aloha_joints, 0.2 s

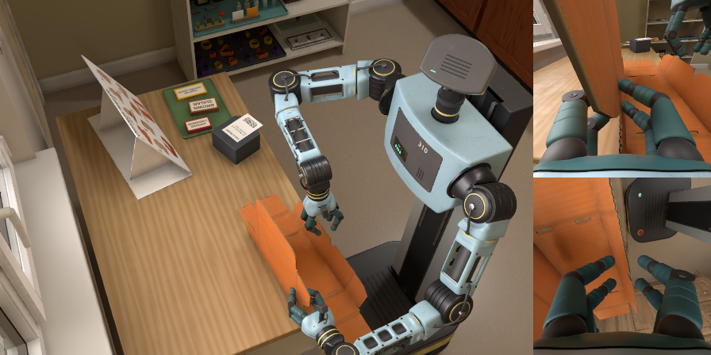R joints 80 30 -89 115 87 -83 -88, 351 -22 107, -11 13 -99, -98 13 12, 28, tips 19 -17 131, 19 28 131, -19 27 131, -19 -16 131. L joints 19 21 -5 71 104 -88 -4, 502 134 84, 8 -99 -12, -100 -7 -6, 0, tips 19 0 127, 19 -12 129, -19 -8 131, -19 5 130. Torso joints 665. Base. Camera 899 776 1477, -27 -57 -77, -91 41 1
[0.336, 0.361, -0.088, 1.241, 1.815, -1.527, -0.063, 0.00, 0.019, 0.000, 0.127, 0.019, -0.012, 0.129, -0.019, -0.008, 0.131, -0.019, 0.005, 0.130, 1.400, 0.529, -1.559, 2.004, 1.525, -1.450, -1.538, 0.25, 0.019, -0.017, 0.131, 0.019, 0.028, 0.131, -0.019, 0.027, 0.131, -0.019, -0.016, 0.131, 0.665, 0.000, 0.000, 0.000]

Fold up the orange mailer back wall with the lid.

[0.338, 0.365, -0.100, 1.231, 1.797, -1.527, -0.055, 0.00, 0.018, -0.015, 0.118, 0.019, 0.018, 0.112, -0.019, 0.024, 0.109, -0.019, -0.024, 0.109, 1.305, 0.866, -1.449, 2.080, 1.741, -1.321, -1.479, 0.20, 0.019, -0.017, 0.131, 0.019, 0.020, 0.131, -0.019, 0.019, 0.131, -0.019, -0.017, 0.131, 0.665, 0.000, 0.000, 0.000]
